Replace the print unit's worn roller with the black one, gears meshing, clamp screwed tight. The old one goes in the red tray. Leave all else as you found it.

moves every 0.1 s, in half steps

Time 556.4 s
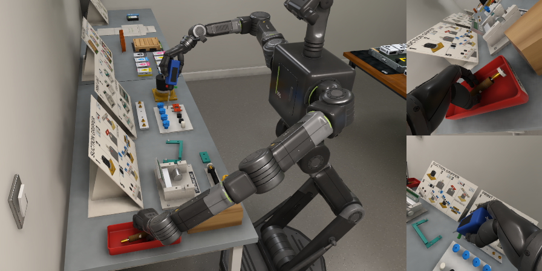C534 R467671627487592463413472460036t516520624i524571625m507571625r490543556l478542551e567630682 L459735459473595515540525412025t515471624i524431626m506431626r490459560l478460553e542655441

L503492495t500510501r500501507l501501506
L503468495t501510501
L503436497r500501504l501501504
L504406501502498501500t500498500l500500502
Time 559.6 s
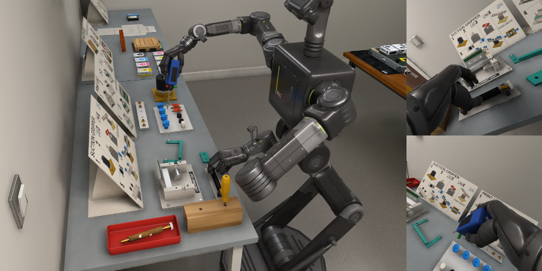C534 R467671627487592463413472460036t516520624i524571625m507571625r490543556l478542551e567630682 L517724526457590503588541525034t515478625i524429626m506429626r490460566l479461559e542676456

L501498498
L501500498
L499512496
L499526498
L499534498
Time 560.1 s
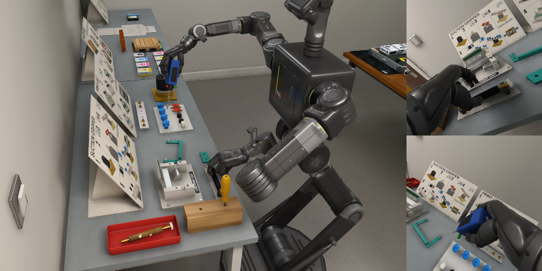C534 R467671627487592463413472460036t516520624i524571625m507571625r490543556l478542551e567630682 L517727526457590503588541525034t515478625i524429626m506429626r490460566l479461559e543677456

L501534498498498499500t500496500i500503500m500503500
L501528498t500494500i500506500m500506500
L501522498500500500500t499494500
L501512498t499494500i500506500m500506500
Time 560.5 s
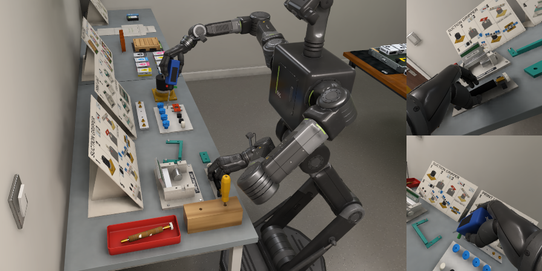C534 R467671627487592463413472460036t516520624i524571625m507571625r490543556l478542551e567630682 L517733526458591502588541526024t515473625i524434626m506434626r490460566l479461559e544680457

Lt500495500i500506500m500506500
L501500498t500495500i500506500m500506500
Lt500499499i500502499m500502499
Lt501494498i499503499m500504498
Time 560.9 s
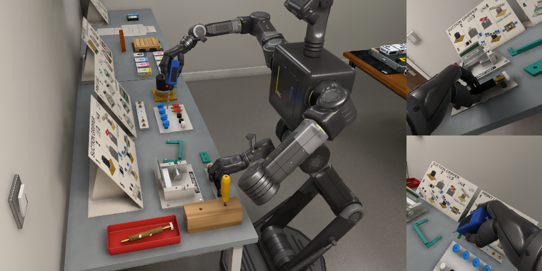C534 R467671627487592463413472460036t516520624i524571625m507571625r490543556l478542551e567630682 L517733526457590502588541526017t515470625i524438626m506438626r490460566l479461559e544680457

Lt501488496i499505498m500506497r500500497l500500497
Lt501484495i499507498m499507497l501500497
Lr500500497
Li499507498r500500497l501499498
